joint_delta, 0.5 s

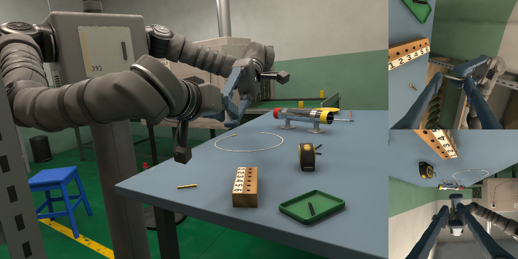R joints 60 12 -45 50 -98 106 -125, 602 40 187, -31 90 -30, -92 -36 -14, 16. L joints 51 47 -56 103 -96 50 -140, 586 62 186, 31 -84 -45, 13 -43 89, 49. Camera 1023 -377 283, -78 59 -21, 62 78 -10

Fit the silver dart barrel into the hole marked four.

R499499501503500499503484 L500500500500500500500496
